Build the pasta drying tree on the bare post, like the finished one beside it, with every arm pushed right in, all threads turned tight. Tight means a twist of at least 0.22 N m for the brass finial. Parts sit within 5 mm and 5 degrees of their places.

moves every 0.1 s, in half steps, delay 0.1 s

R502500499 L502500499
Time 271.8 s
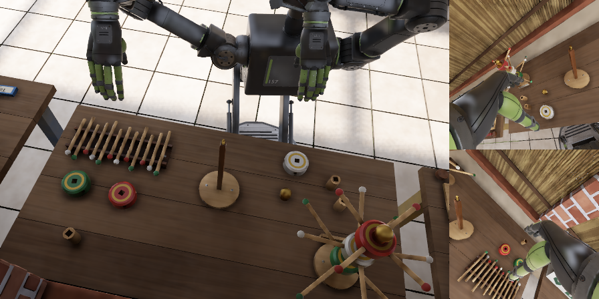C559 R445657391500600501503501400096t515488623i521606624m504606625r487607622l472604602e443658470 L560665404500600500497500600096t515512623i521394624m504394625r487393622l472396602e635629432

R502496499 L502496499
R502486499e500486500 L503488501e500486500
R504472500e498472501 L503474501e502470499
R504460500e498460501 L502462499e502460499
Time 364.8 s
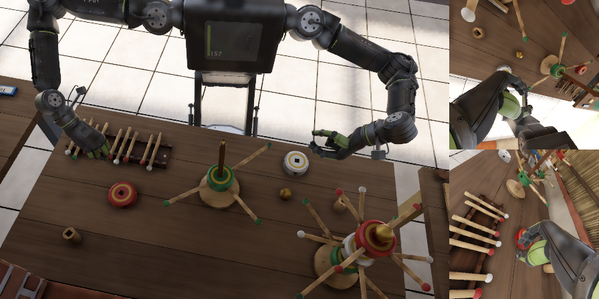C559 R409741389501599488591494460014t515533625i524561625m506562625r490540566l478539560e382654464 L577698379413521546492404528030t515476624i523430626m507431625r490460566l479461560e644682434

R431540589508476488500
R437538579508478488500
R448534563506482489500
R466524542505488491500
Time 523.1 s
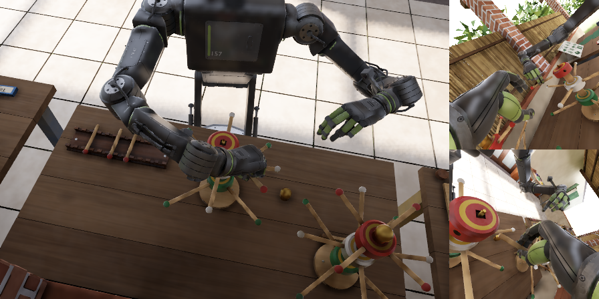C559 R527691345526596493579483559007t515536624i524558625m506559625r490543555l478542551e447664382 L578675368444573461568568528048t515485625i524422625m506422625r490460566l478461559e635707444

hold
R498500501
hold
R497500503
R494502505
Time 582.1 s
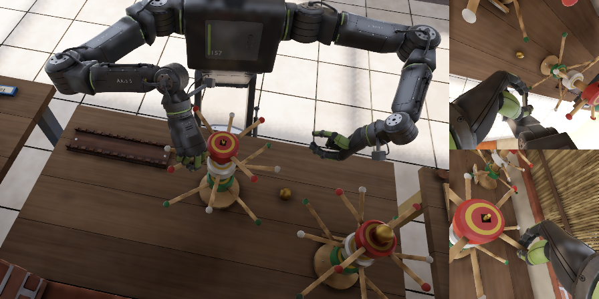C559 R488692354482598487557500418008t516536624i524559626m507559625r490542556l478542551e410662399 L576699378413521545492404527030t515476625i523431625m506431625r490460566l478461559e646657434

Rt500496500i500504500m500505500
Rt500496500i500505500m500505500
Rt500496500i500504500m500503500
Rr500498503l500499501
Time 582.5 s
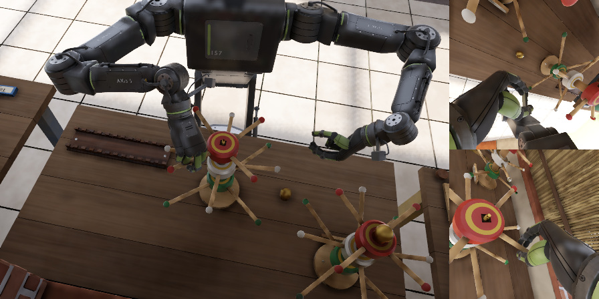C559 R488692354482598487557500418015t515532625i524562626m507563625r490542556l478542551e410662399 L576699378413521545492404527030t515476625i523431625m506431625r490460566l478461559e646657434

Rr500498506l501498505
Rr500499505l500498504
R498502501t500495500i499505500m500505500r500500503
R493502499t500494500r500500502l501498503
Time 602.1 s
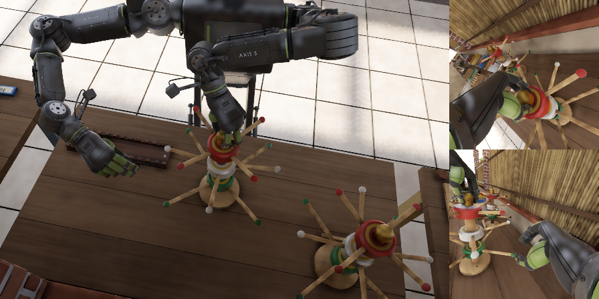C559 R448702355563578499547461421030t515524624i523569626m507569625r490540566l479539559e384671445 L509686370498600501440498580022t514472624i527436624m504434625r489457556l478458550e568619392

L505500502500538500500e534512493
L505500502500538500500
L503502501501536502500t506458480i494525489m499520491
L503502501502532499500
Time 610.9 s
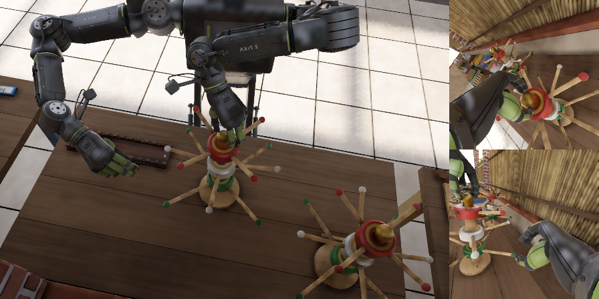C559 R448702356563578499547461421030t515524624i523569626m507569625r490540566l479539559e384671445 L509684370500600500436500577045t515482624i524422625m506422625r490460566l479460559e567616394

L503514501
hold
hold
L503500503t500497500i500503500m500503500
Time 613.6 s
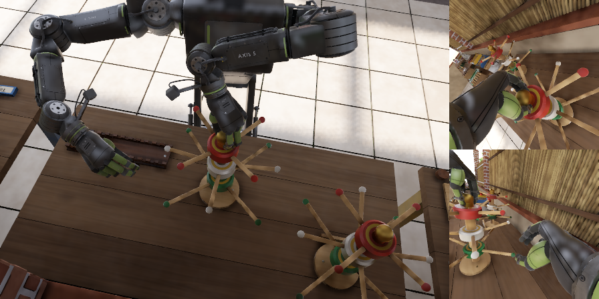C559 R448702356563578499547461421030t515524624i523569626m507569625r490540566l479539559e384671445 L509688370500600500436500577024t515474624i524434625m507435625r490459557l478459552e566618393

Lt504465485i498517494m499518492r500499499
Lt505461483i498520493m499520491r500498499
Lt506457479i497522492m499522489
L502500499498508501500
L499500498500528500500i496520492
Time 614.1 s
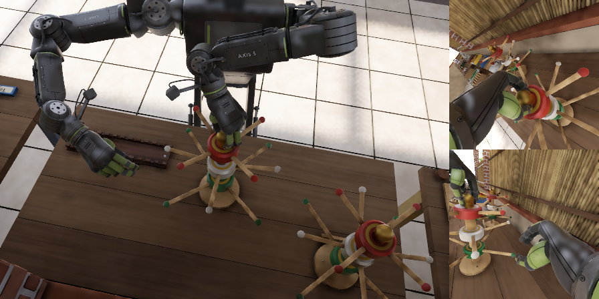C559 R448702356563578499547461421030t515524624i523569626m507569625r490540566l479539559e384671445 L510688370500600500437500577023t514474624i525435625m509435625r490457556l478458551e566618393

L499500498500544500500
L500500500501550502500
L500500500501550502500e547500503
L500500500501552502500t511457479m495523489
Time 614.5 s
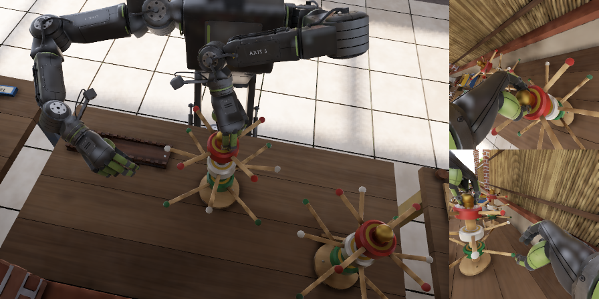C559 R448702356563578499547461421030t515524624i523569626m507569625r490540566l479539559e384671445 L510688370500600500464500593023t512474624i525436625m510435625r490457556l478458551e573619393

L500500500501552502500
L500500500501550502500
L500500500500550500500
L500502500502552499500
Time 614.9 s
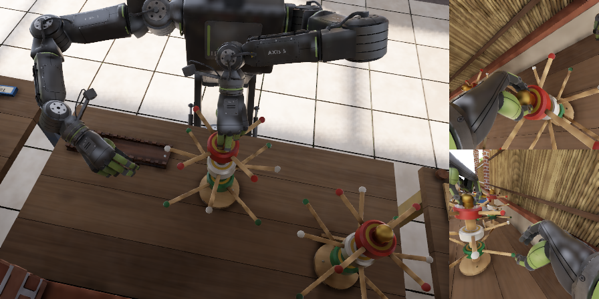C559 R448702356563578499547461421030t515524624i523569626m507569625r490540566l479539559e384671445 L510687370500600499501501600024t516474624i524435625m508435625r490457556l478458551e584620393

L500502500503552501500
L500502500503552501500e548520504
L498502501503550501500
L498502501502550499500
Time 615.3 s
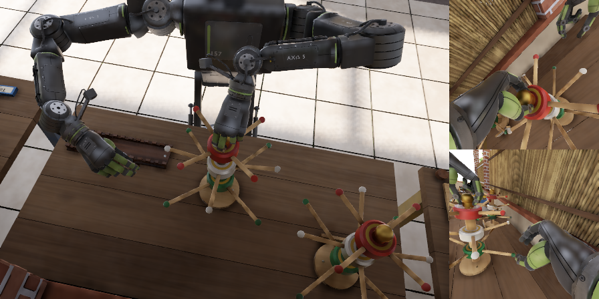C559 R448702356563578499547461421030t515524624i523569626m507569625r490540566l479539559e384671445 L510687370500600499539501592024t517474624i524435625m508436625r490457556l478458551e594625393

L499504503502552499500
L499504503503552501500
L501504502504552500500
L499504503504550498500
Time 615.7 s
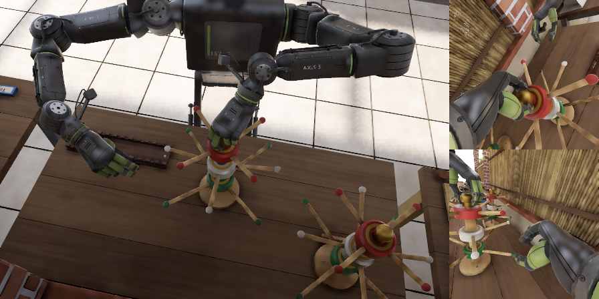C559 R448702356563578499547461421030t515524624i523569626m507569625r490540566l479539559e384671445 L510687370500600499571501571024t518474624i524435625m508436625r490457556l478458551e603631394

L500506504504550498500
L500506504504552500500
L500506504504552498500t503456479m497521490e505530491
L501506506504552498500
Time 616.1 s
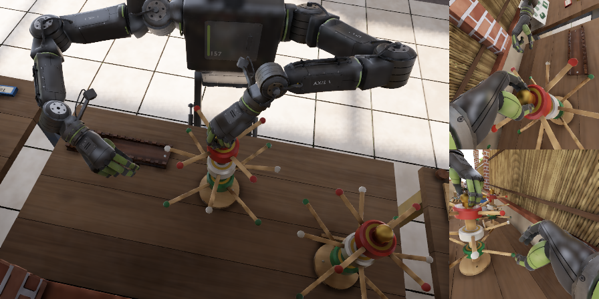C559 R448702356563578499547461421030t515524624i523569626m507569625r490540566l479539559e384671445 L509687369499600499592501539024t519474624i524435625m507436625r490457556l478458551e607638393

L500506504504552498500
L500506504504552498500t502457479i497523492m502516492
L500506504502552499500
L501506506502552499500t500458479
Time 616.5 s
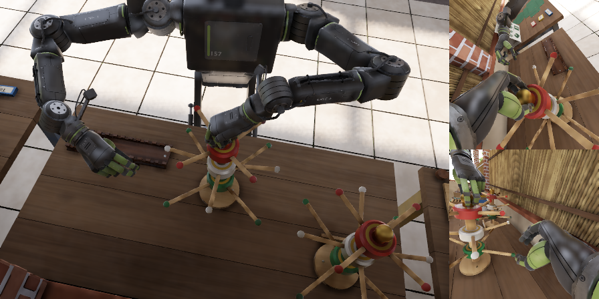C559 R448702356563578499547461421030t515524624i523569626m507569625r490540566l479539559e384671445 L509687369499600499600501502022t519473624i523433625m503439624r490457556l478458551e606646390

L501506506503552497500
L501506506503552497500e466514483
L501506506503552497500t499458479i497524491m502516492
L501506508501554497500
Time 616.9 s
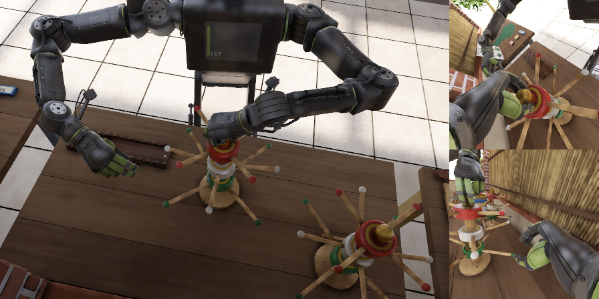C559 R448702355563578499547461421030t515524624i523569626m507569625r490540566l479539559e384671445 L509687369499600499594501465022t520472624i523433625m503439624r490457556l478458551e600651386

L501504508501554497500t497458479
L501504508503554497500
L501504508503546497500
L503504507500526496500t495459480
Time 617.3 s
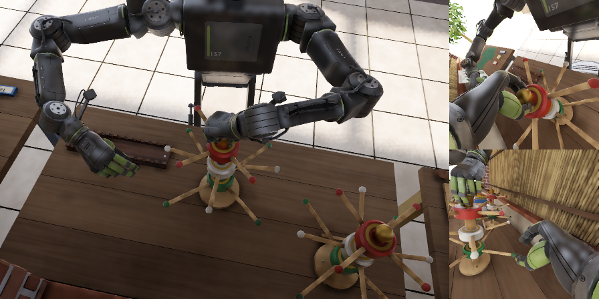C559 R448702355563578499547461421030t515524624i523569626m507569625r490540566l479539559e384671445 L509687369498600500574501433022t520472624i522433625m503439624r490457556l478458551e592654383

L503504507500510496500
L503500503500500500500
Lt493459479
hold
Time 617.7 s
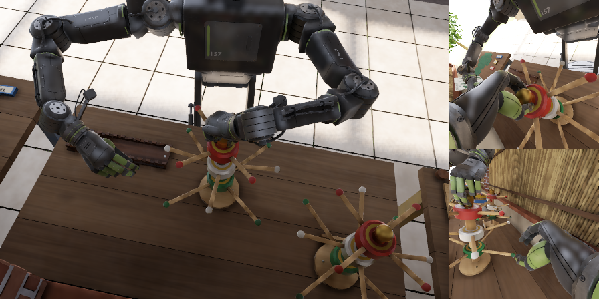C559 R448702356563578499547461421030t515524624i523569626m507569625r490540566l479539559e384671445 L509687369497600500571502430022t520472624i522432625m504438625r490457556l478458551e589655382

L502500504
Lt492459480
Lt495466485i499520493m502514493
L502498504t496486496i500508498m501505498
Lt500501500i500499500m500499500
Lt499503500i499497500m499497500
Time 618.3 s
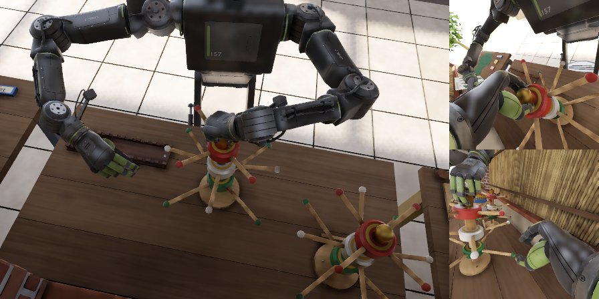C559 R448702355563578499547461421030t515524624i523569626m507569625r490540566l479539559e384671445 L509687369498600500571502430023t521473624i523432625m504438625r490457556l478458551e589655382

Lt499504500i499495500m499495500
Lt497514500i500485500m500482500r500501502l500501501
Lt496514500i501488500m502482500r500502506l501502505
Lt496509500i501495500m503489500r500502505l500501504
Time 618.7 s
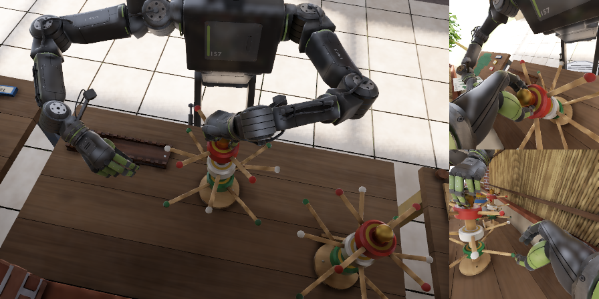C559 R448702355563578499547461421030t515524624i523569626m507569625r490540566l479539559e384671445 L509687369498600500571501429044t519482624i522421626m503426625r490458557l478459551e589655382

Lt497502500i501501500l500501503
Lr500502503l501502503
L503498501t499499500r500502503l501502503
L501492502r500501503
L502484504
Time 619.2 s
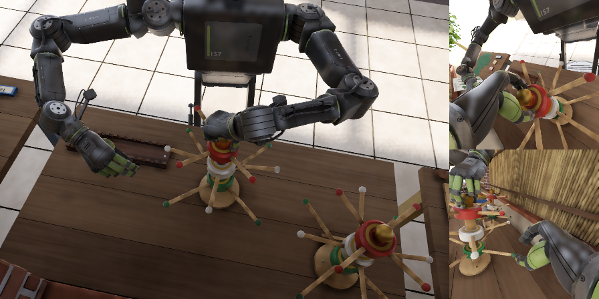C559 R448702355563578499547461421030t515524624i523569626m507569625r490540566l479539559e384671445 L509687369498600500570501429053t515488624i524420626m506419625r491461563l479462557e589655382

L503466503r500499501l500499501
L505450502r500499501
L514440507r500499501l500499501
L527438512r500500501e516466510
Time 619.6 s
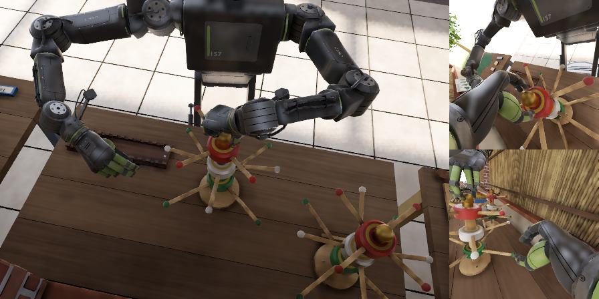C559 R448702355563578499547461421030t515524624i523569626m507569625r490540566l479539559e384671445 L509680369498600500570501429053t515487624i524420626m506419625r491460565l479461559e588651382

L548440518l500500501e536468517
L568442524e549476520
L578444526e561482527
L580446527e560482530
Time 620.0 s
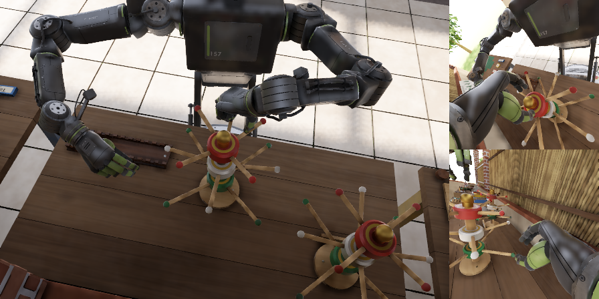C559 R448702355563578499547461421030t515524624i523569626m507569625r490540566l479539559e384671445 L519666372498600499570501429053t515487624i524420626m506419625r491460566l479461560e595645385

L574450528
L566456525
L548468518
L526482510
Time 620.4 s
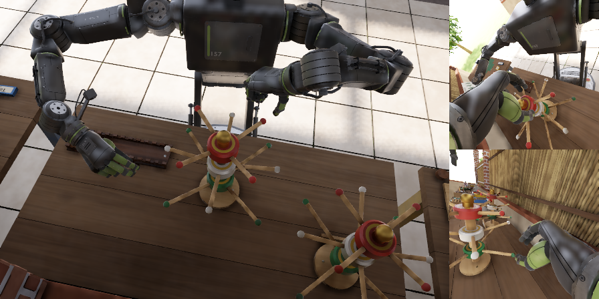C559 R448702356563578499547461421030t515524624i523569626m507569625r490540566l479539559e384672445 L535655378498600499570501429053t515487624i524420626m506419625r491460566l479461560e607642391

L511494506
hold
L501500502
L501500502501498502500
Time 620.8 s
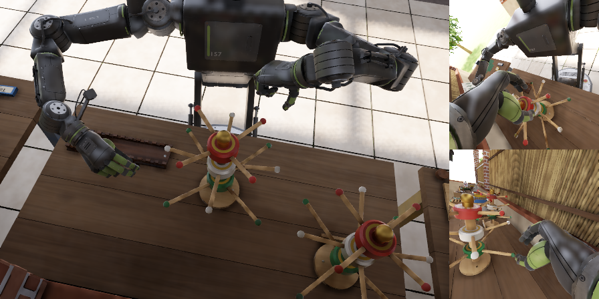C559 R448702355563578499547461421030t515524624i523569626m507569625r490540566l479539559e384672445 L539653379498600499570501429053t515487624i524420626m506419625r491460566l479461560e609641393

hold
L501500502500500500500
hold
hold
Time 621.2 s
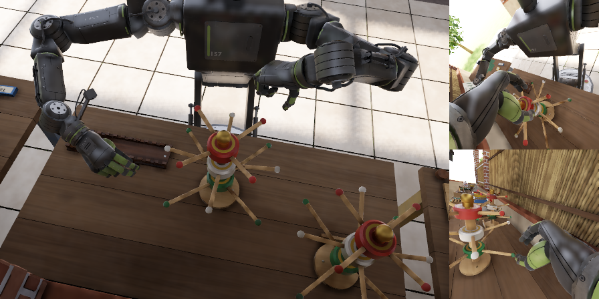C559 R448702356563578499547461421030t515524624i523569626m507569625r490540566l479539559e384671445 L539653379498600500571501429053t515487624i524420626m506419625r491460566l479461560e609641393

hold
hold
hold
hold
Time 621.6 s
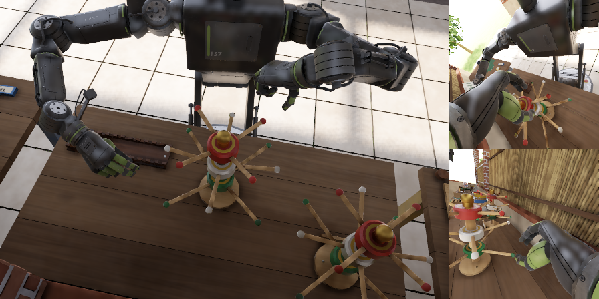C559 R448702356563578499547461421030t515524624i523569626m507569625r490540566l479539559e384671445 L539653379498600500571501429053t515487624i524420626m506419625r491460566l479461560e609641393

hold
hold
hold
hold
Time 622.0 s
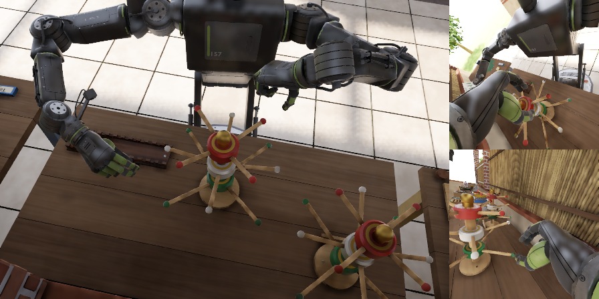C559 R448702355563578499547461421030t515524624i523569626m507569625r490540566l479539559e384671445 L539653379498600500571501429053t515487624i524420626m506419625r491460566l479461560e609641393

done
